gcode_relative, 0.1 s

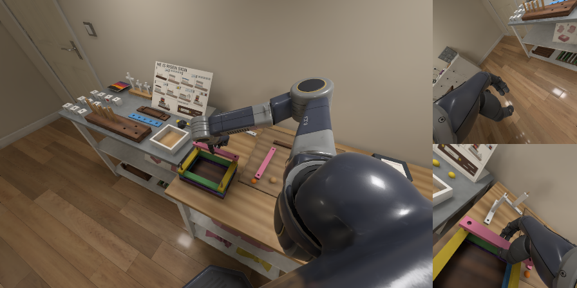R 497 -311 120, -1 0 -100, 48 -88 -1, 19, tips 14 29 124, 24 62 125, 7 63 125, -10 42 56, -22 42 51. L 386 410 251, 0 0 -100, -99 -17 0, 32, tips 15 -23 124, 23 -70 125, 7 -70 125, -10 -40 66, -22 -39 59. Base. Head -34 46. Camera 100 -45 650, 57 -39 -72, -56 -83 0

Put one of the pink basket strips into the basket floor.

T1 G91 G1 X-0.2 Y0.0 Z-0.9 A0.0 B0.0 C0.0 S3.7
T1 M100 (thumb) 1.2 3.6 -2.4
T1 M100 (index) 0.1 -2.0 -1.0
T1 M100 (middle) 0.3 -2.3 -1.5
T2 G91 G1 X0.0 Y0.0 Z0.0 A0.0 B0.0 C0.0 S32.2
